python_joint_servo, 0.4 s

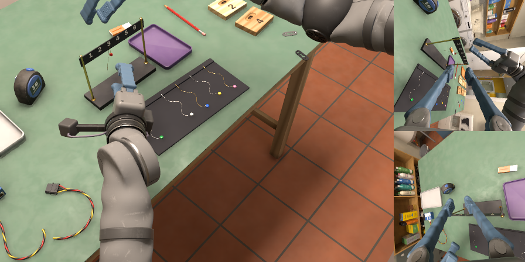R joints 65 7 -30 55 71 -92 58, 798 -70 188, 46 39 -80, -3 -89 -45, 28. L joints 30 27 -43 107 -163 40 75, 644 7 156, 74 -62 -26, -2 -41 91, 30. Camera 176 349 748, 38 -46 -80, -77 -64 1
right.servo_j([1.129, 0.118, -0.521, 0.967, 1.244, -1.609, 1.019])
right.gripper.move(0.028)
left.servo_j([0.527, 0.471, -0.744, 1.859, -2.849, 0.704, 1.306])
left.gripper.move(0.030)

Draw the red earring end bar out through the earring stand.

right.servo_j([1.037, 0.238, -0.495, 1.362, 1.415, -1.897, 1.308])
right.gripper.move(0.031)
left.servo_j([0.526, 0.469, -0.743, 1.860, -2.852, 0.706, 1.307])
